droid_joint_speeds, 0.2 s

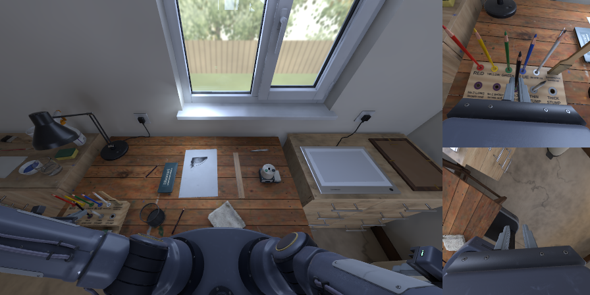R joints 53 -25 -30 120 -16 63 -28, 35 -470 284, 0 0 -100, -76 -64 0, 27. L joints 75 32 -14 100 72 53 -143, 244 614 99, 69 0 -73, 0 -100 0, 7. Torso joints 522. Base. Head 0 50. Camera 47 1 781, 64 0 -77, 0 -100 0

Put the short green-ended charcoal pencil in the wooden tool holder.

[0.00, 0.00, 0.00, 0.00, 0.00, 0.00, 0.00, 0.75, 0.02, 0.01, 0.01, -0.01, 0.02, 0.03, -0.03, 1.00, 0.000, 0.000, 0.000, 0.00, 0.00, 0.00]
